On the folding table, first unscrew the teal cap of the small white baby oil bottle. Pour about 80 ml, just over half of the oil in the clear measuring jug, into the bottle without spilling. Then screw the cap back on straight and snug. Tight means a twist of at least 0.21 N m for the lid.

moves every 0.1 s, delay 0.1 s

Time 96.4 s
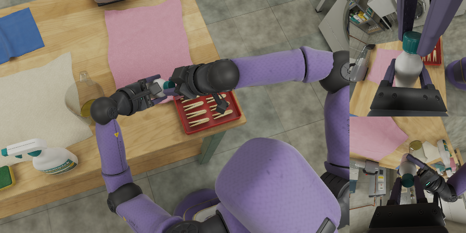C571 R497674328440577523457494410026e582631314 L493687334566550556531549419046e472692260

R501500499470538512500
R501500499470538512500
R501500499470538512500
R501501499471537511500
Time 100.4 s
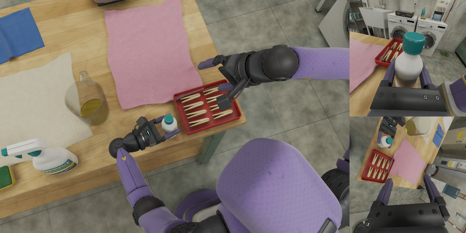C571 R522664330440577523434436540068e606630311 L502730322588511547547500412046e486705253

L501503498
hold
hold
hold
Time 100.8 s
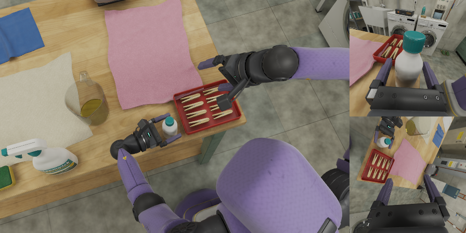C571 R522664329440577523434436540068e606630311 L502733322588511547547500412068e486705255

hold
hold
hold
R500499499
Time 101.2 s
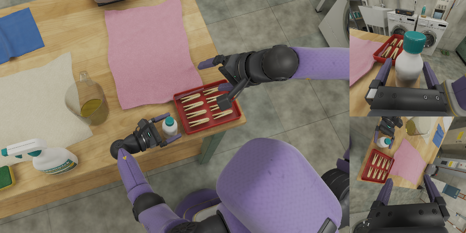C571 R522664330440577523434436540068e606630311 L502733322588512547547500412068e486705255

hold
R500500498
hold
hold
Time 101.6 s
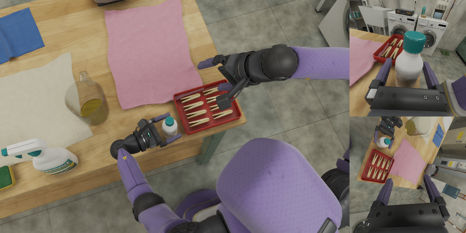C571 R522664330440577523434436540068e606630311 L502733322588512547547500412068e486705255

L493494494
L484488489
L476482485499500502500
L471477483497500505500
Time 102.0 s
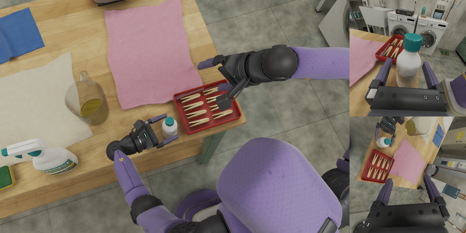C571 R522664330440577523434436540068e606630311 L498731320588512547547500412068e484705253

L472474483495500509500e484494485
L477475486494500512500
L485480490494500511500
L491486494496500507500
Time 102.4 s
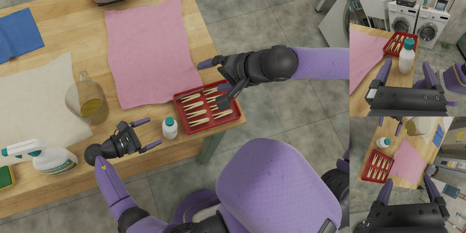C571 R522664329440577523434436540068e606630311 L486721313585527546547500412068e476702245

L496492497498500504500
hold
hold
hold
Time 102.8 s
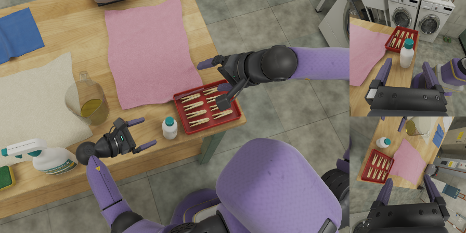C571 R522664329440577523434436540068e606630311 L483717312582535545548500412068e474701243

hold
hold
L501500499
hold
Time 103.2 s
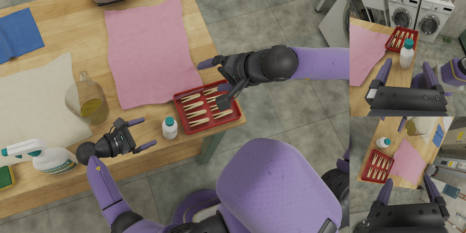C571 R522664329440577523434436540068e606630311 L483717312583535545548500412068e474701243

hold
L502499499
hold
hold
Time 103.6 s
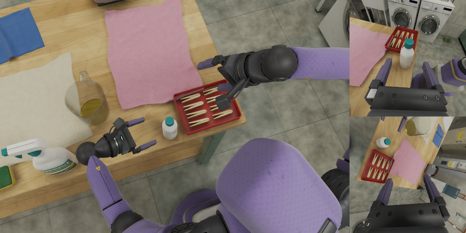C571 R522664329440577523434436540068e606630311 L483717312583535545547500412068e474701243

hold
hold
hold
hold
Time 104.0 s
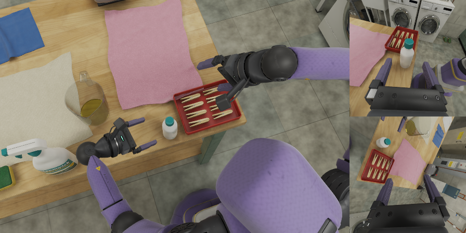C571 R522664329440577523434436540068e606630311 L483717312583535545547500412068e474701243

hold
hold
hold
hold
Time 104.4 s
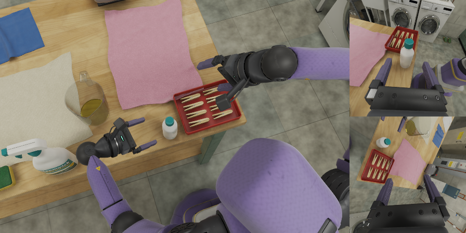C571 R522664329440577523434436540068e606630311 L483717312583535545547500412068e474701243

hold
hold
hold
hold
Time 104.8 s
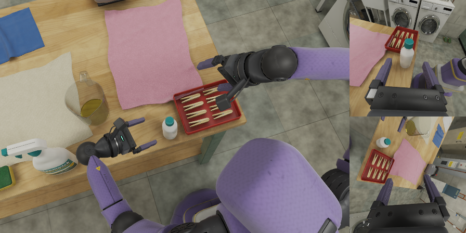C571 R522664329440577523434436540068e606630311 L483717312583535545547500412068e474701243

done
